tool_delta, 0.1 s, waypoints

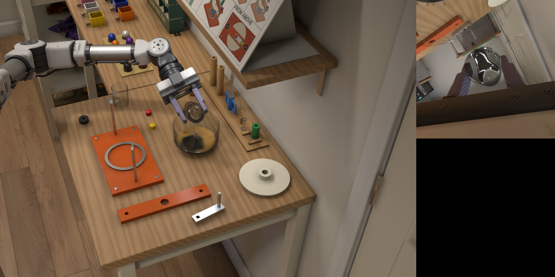R -23 882 1075, 44 30 -85, 89 -29 36, 50. Base. Camera 1028, 1 67 74, 100 -2 0

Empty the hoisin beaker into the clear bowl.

R506491520502540536491 B500500500
